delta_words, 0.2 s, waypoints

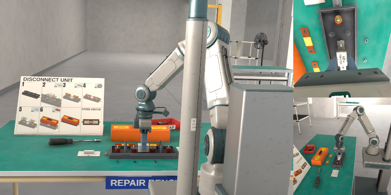R 4 450 1305, -1 100 -1, 9 0 -100, 29. Base. Camera 1339, 1 18 98, 100 -4 0

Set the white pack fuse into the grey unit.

R right 0 tipaway 0 open 13 B500500500
